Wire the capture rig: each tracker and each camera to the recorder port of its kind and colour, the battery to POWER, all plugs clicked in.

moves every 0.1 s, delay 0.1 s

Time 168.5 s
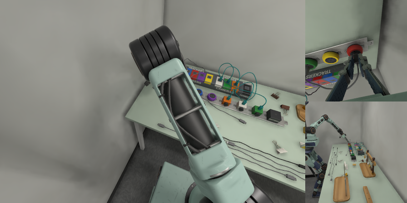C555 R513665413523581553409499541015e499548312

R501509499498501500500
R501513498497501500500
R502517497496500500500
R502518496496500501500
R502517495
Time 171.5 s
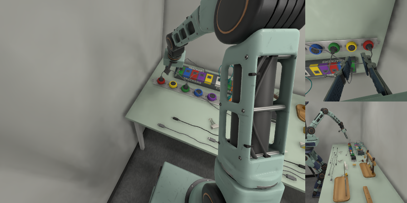C555 R530639396506594535402500518033e535523303

R542492478486487502504
R542493478486487501500
R542495478486487500500e532507500
R542497478486486499500
R542498479487487499500
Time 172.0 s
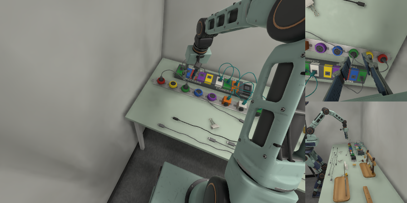C555 R552635384499599510400500493039e557522300

R541499479487487498500
R540501478487487497504
R540502478487487496500
R541502478487487495505
R539504479487487494500
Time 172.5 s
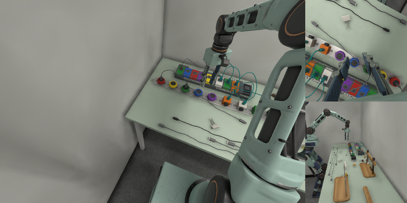C555 R574635372504599486405499469044e566527302

R539505478487487494500
R539506479488487494500
R538508478489487493500
R538510478489487492503
R537511478489487492500
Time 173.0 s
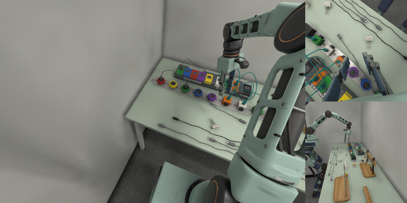C555 R595638360520592467415500447045e569533305

R536513479490487492500
R534515480490487491500
R533518480490487490500e502509507
R532522481491487490500
R530527481492487490500
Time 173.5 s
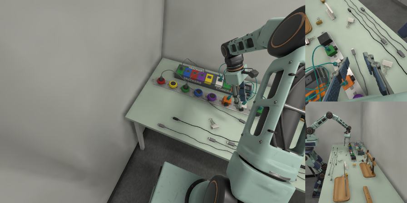C555 R614647348543580458431499428047e571537308

R526531483492487489500
R519533487493488490500
R512533491495490492500
R507525495498494494500
R502515498499497497500
